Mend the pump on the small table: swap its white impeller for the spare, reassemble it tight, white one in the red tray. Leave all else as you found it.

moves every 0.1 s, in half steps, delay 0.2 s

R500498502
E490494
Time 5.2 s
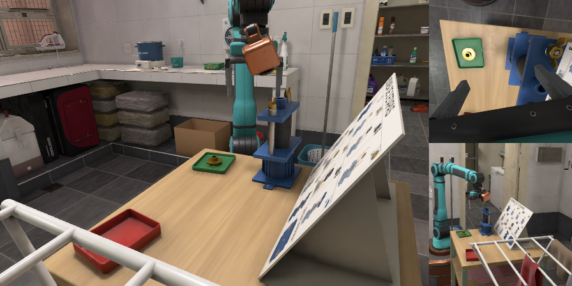C521 R517541434500600500598500482110

E466481
E438465
E421456
E426458
hold
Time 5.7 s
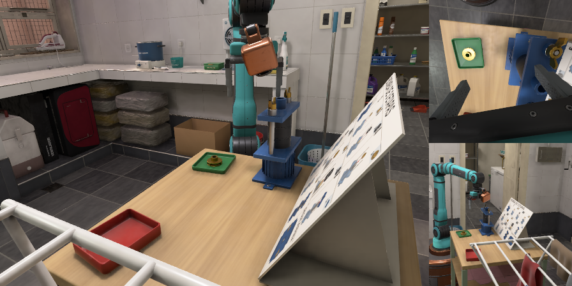C521 R517541434500600500598500482110

hold
hold
hold
hold
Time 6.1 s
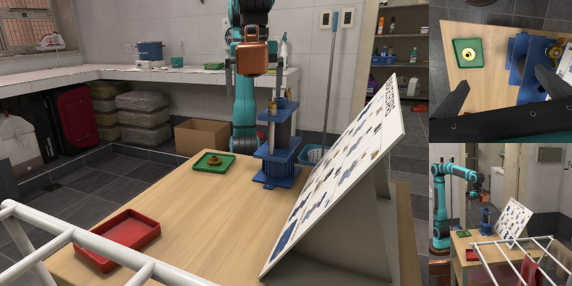C521 R517541434500600500598500482110

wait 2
R500474502
R500450502
R503428504500504500500
R511426502500510500460
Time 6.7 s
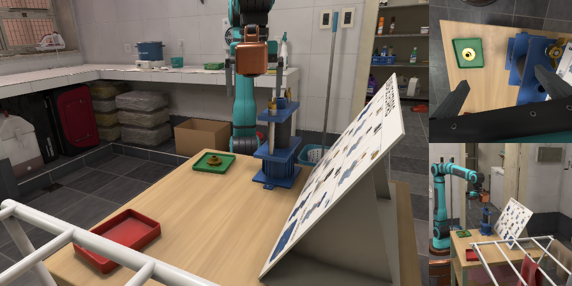C521 R517540434500600500598500483110

R535434504500522500460
R564446504500530500460
R594476505500538500463
R605502505500540500500
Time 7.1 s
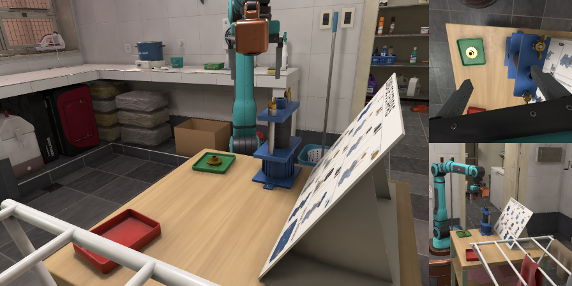C521 R519529434500600500597500477087

R595522505500534500500
R573524504499524498500
R542516504
hold
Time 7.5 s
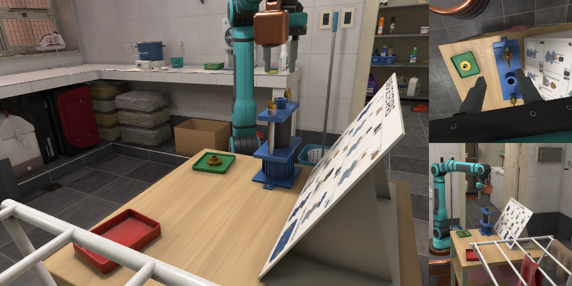C521 R535527435499600500590501456050

hold
R498498501500500500500
hold
hold
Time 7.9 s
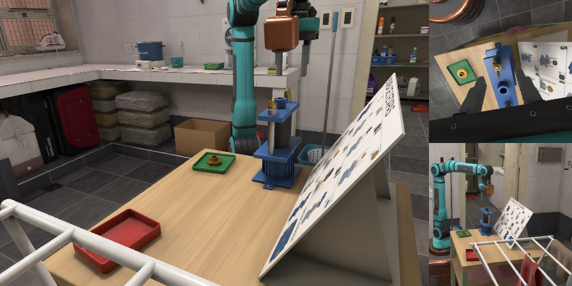C521 R540529435500600500588500452050

R499498503
hold
R500496504
R498496505
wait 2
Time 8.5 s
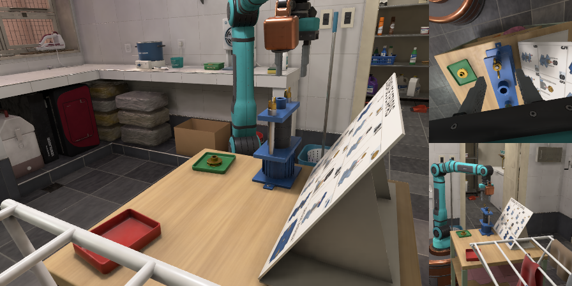C521 R540529435500600500588500452050

hold
hold
R489522513
R479546523
R479558523
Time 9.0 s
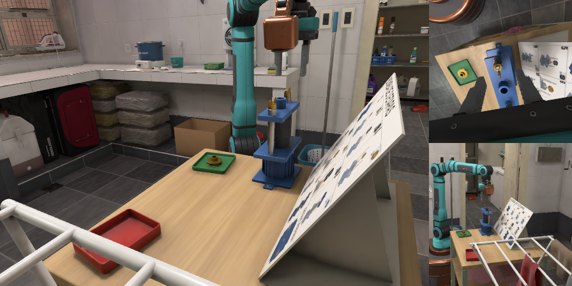C521 R540529435500600500588500452050

R488548520
R500528534500506500500
R501512556500514500500
R480500559498520501500
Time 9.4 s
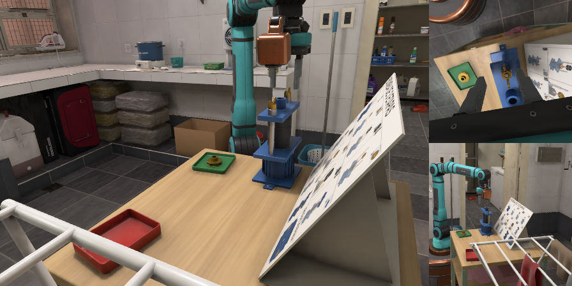C521 R537538438500600500588500452050

R456496540498522501500
R438498499500522500500
R441498467500520500500
R467498442500520500500
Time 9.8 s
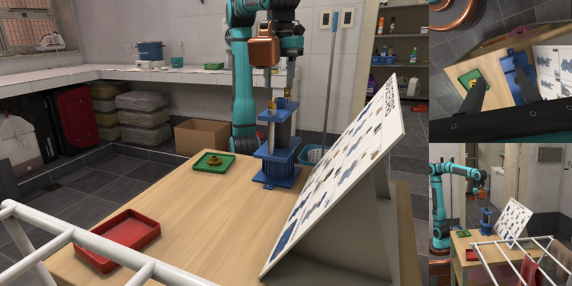C521 R534539446500600499582500442051

R501498436500520500500
R538498455500522500500
R565496486500522500500
R571496526499522501500
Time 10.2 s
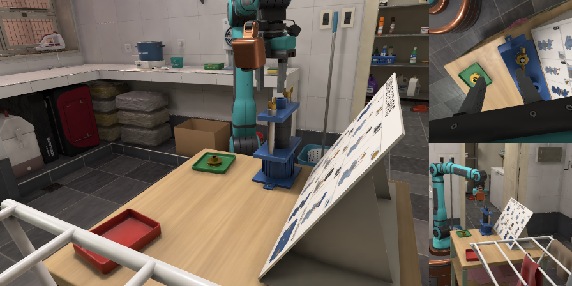C521 R529539437500600500574500433050

R562496556499520501500
R528496573500520500500
R490498569500520500500
R453498541501522498500
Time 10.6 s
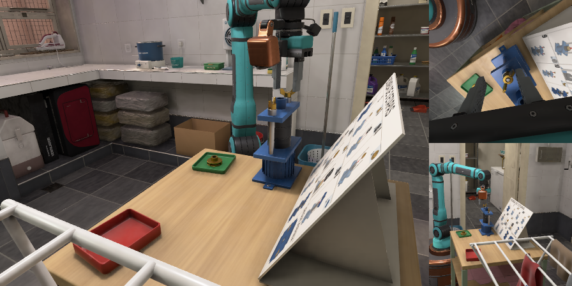C521 R539539440499600500566500425050

R434498510501520498500
R437496471501522498500
R458498445500520500500
R498498440499522502500
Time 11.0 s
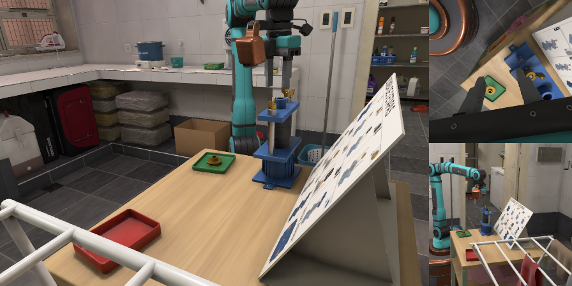C521 R535539448500600500556500417051

R536498451499520502500
R569496483499520502500
R580498516500520500500
R566498549500522500500
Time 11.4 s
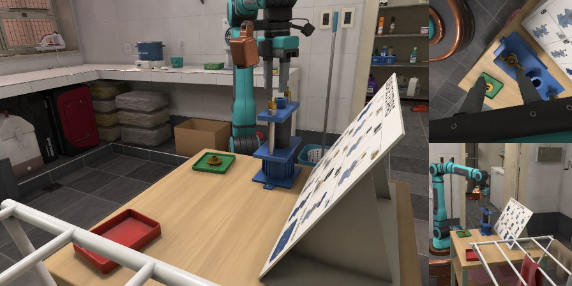C521 R532539439500600500545500411050

R537498566499522497500
R490496563499522497500
R456496546501520498500
R435496513500520500500
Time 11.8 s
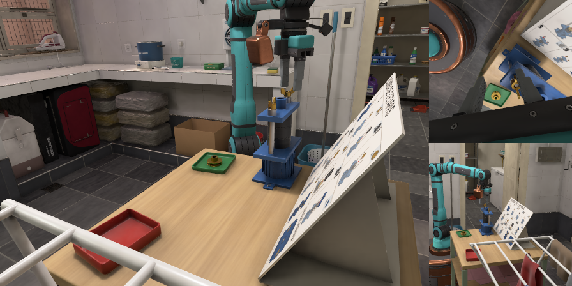C521 R543539445500600500532500405051

R433498481500520500500
R459498452500522500500
R493498439502522500500
R538498448500520502500
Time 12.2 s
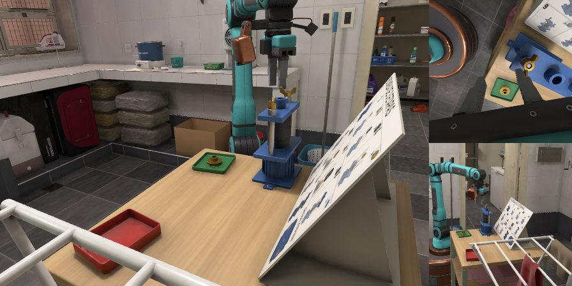C521 R534538448500600499522499402050

R567498470500520502500
R580498508498520500500
R571496537500522500500
R536496558500520498500
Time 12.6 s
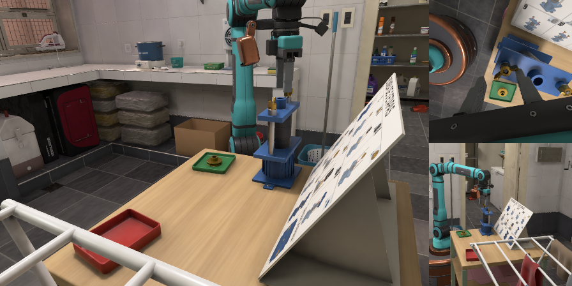C521 R539538439500600500508500400050

R496496564500520500500
R454498548500520498500
R433496524500522500500
R433498486500522500500
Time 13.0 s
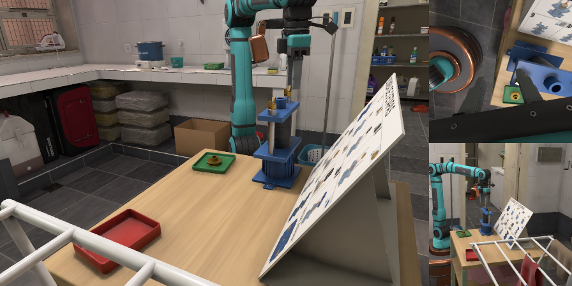C521 R545538446500600500497500400051

R454498456500522500500
R494498440500520500500
R533498442500520500500
R561498468500520502500
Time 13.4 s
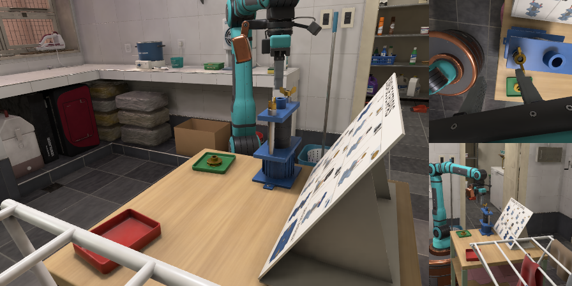C521 R535538445500600500483500402050

R572498494500520500500
R554496509500514500500
R530496510
hold
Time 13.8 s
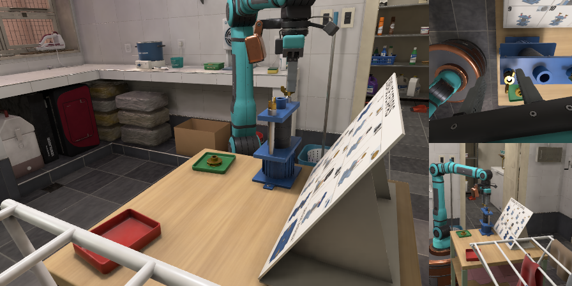C521 R544538439500600500471500404051

hold
hold
R479500492500506500500
R461502483500510500500
R456510481500512500500
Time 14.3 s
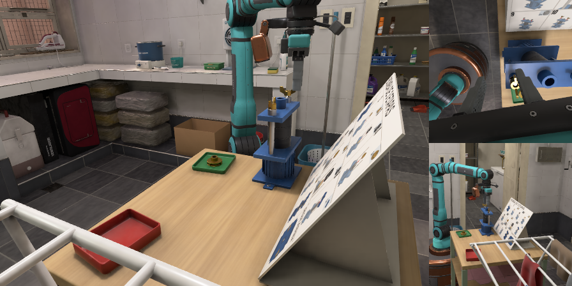C521 R546538440500600500469500405050

R467516486
R483514494498504501500
R493508498498502501460
R498500501498502501460
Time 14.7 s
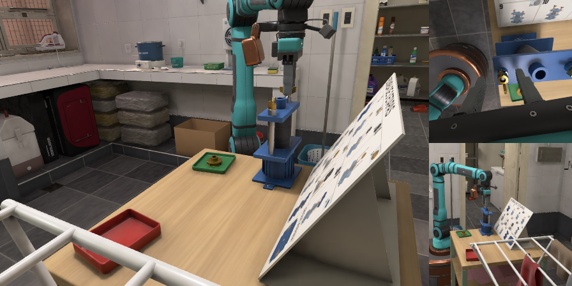C521 R540540437500600500464500407050

R499498503500500500460
R499498503500500500475
hold
hold
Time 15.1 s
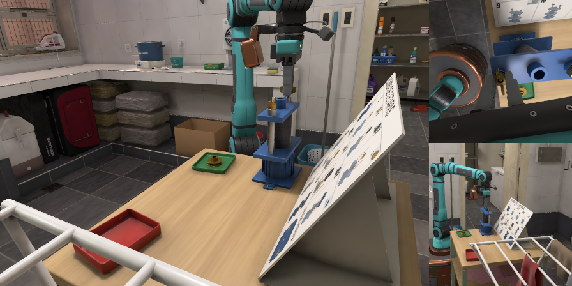C521 R539541436500600500463500407017

R499498503500492500500
R499496503500454500500
R499494503500412500500
R501492502500378500500
R500490502500368500500
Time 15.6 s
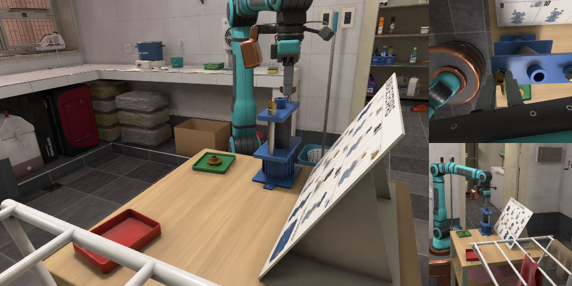C521 R539541436500600500476500403017

R500490502500366500500
R500490502500366500500
R499490502498366499500
R500490503498364499500
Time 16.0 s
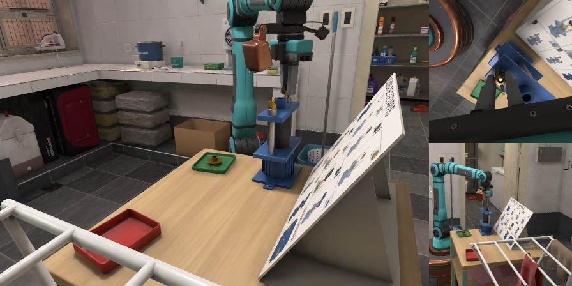C521 R539541436500600500551500414017

R500490503499364499500
R499490503500364500500
R499492503500366500500
R500498502500374500500
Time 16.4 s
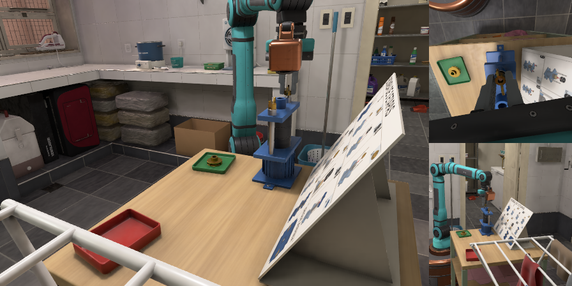C521 R539540436500600500597500477017

R500500502500410500500
hold
R499498502500486500500
hold
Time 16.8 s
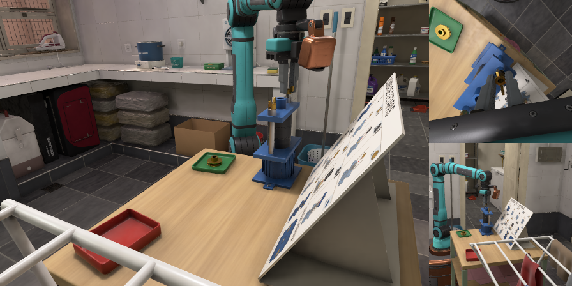C521 R539540436500600500590500543017

hold
R497472501
R492450498
R471444485500504500500
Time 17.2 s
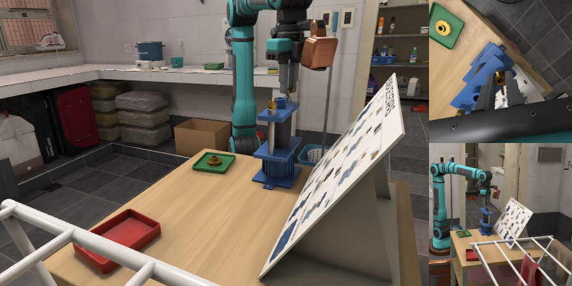C521 R539540436500600500589500545017

R444464469500506500500
R413498447500512500500
R388528432500514500500
R377554427500518500500
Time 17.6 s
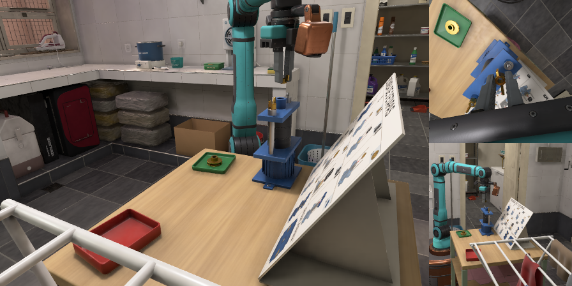C521 R534532433500600500590500543017

R374568425499520502500
R376576428499522502500
R380582427499522502500
R383586429499524502500
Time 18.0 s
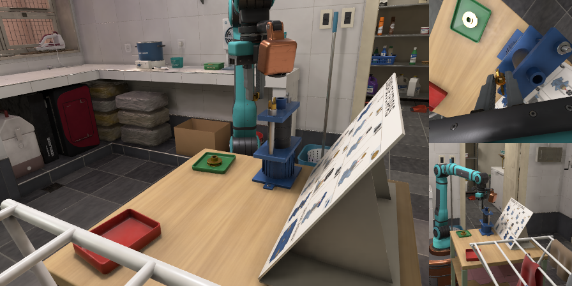C521 R513541420501600500594499533017

R385590430499524502500
R385594433498524501500
R388598434498522502500
R392604435498520502500
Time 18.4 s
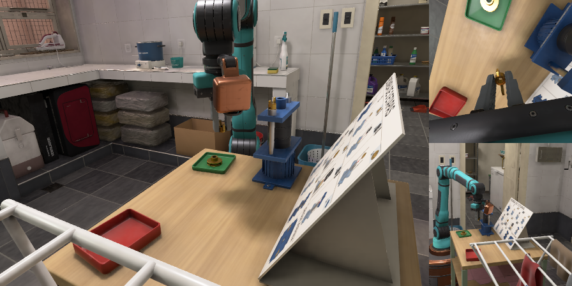C521 R493556408501600501598499520017

R396606438500518502500
R408610443500516502500
R420610452500514502500
R448596468498510502500
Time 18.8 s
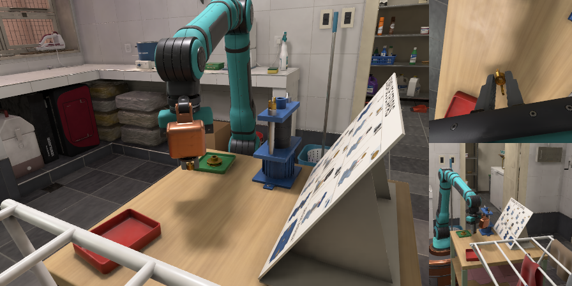C521 R477572398501600500600499509017

R473574485
R494542496
hold
hold
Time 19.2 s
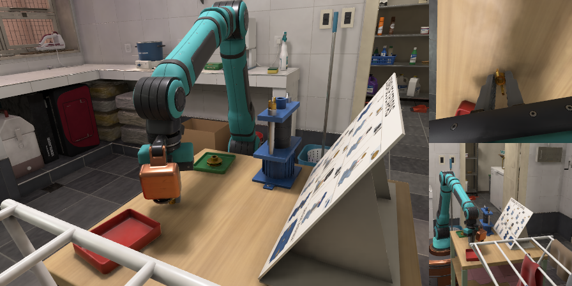C521 R466590391500600500600500502017

R502498502
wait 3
R502498500
hold
hold
R502498500500500500517
hold
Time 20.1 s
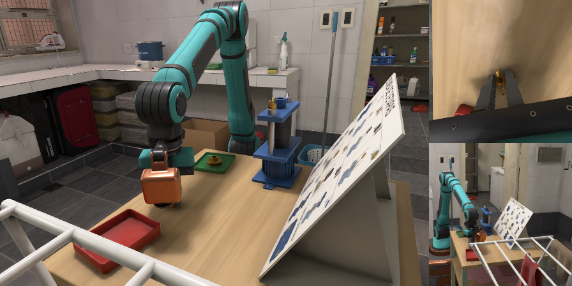C521 R466592391500600500600500503017

hold
hold
R502484502
R502458502
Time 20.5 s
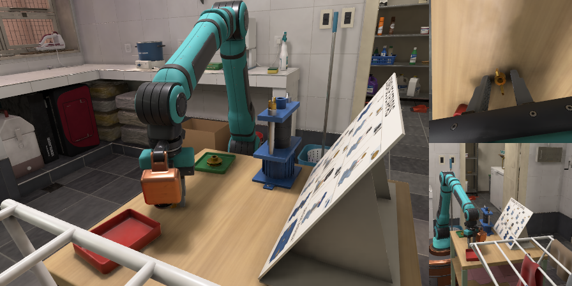C521 R466592391500600500600500503034

R508422504
R520388507
R540368513500500500505
R560360518
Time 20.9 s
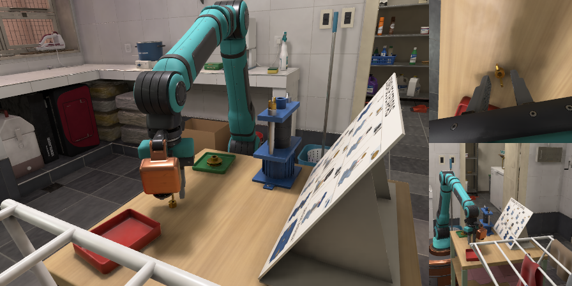C521 R466586391500600500600500503034

R577364524500500500508
R591374528
R603384531500500500503
R611392533
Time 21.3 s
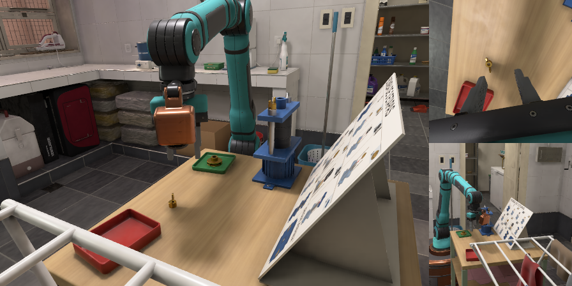C521 R477561394500600499600500503047

R619398535
R625406537
R627416537
R627430537
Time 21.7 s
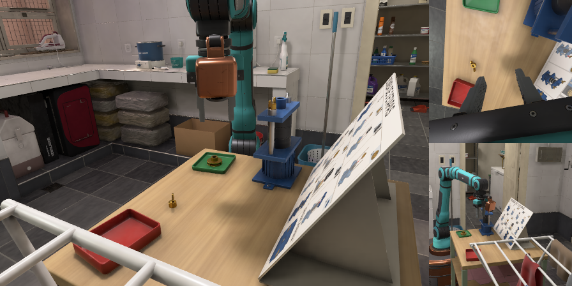C521 R496543399499600499600501503050

R613452533
R587478526
R556498517
R526504509
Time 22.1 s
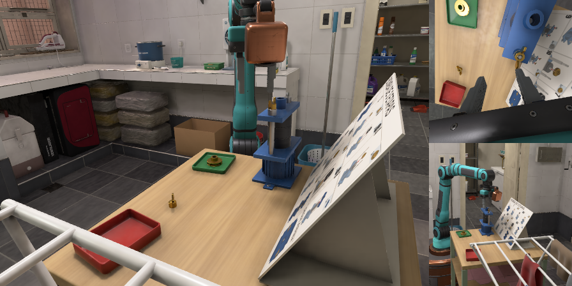C521 R516532405499600499600501503050

hold
hold
hold
hold
hold
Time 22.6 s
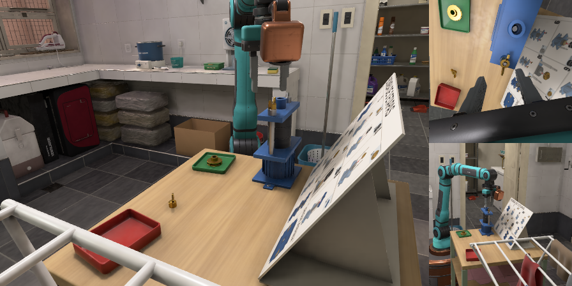C521 R522532406500600499600500503050

R498498504
hold
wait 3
R500516500
R500532500
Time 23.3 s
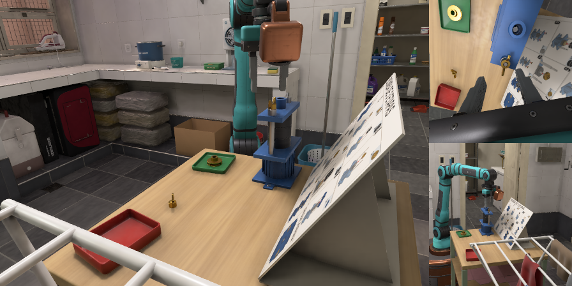C521 R521532406500600500600500503050

R498542500
R500534506500502498500
R499520534500510498500
R499506560500520500500
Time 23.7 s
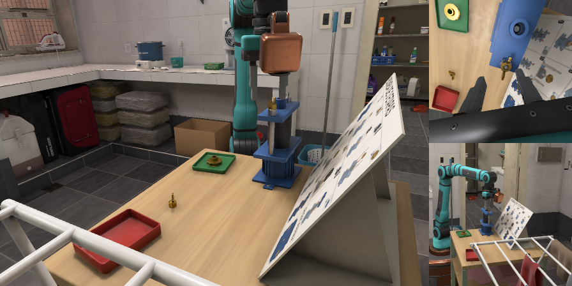C521 R521537406500600500600500503050

R477498568500526500500
R455494551500530500500
R440498508500530500500
R445498472500530500500
